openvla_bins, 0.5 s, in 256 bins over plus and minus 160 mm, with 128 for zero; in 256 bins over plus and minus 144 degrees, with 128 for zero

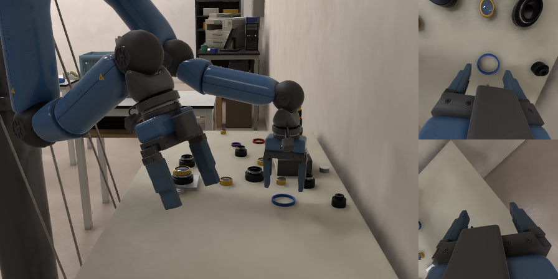R -27 76 673, 36 93 4, -56 25 -79, 94. L 189 111 1081, 1 95 30, 95 8 -30, 74. Base. Camera 480, -1 -95 -30

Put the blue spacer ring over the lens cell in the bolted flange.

128 128 128 128 128 128 255 128 147 135 128 128 128 200 128 128 128
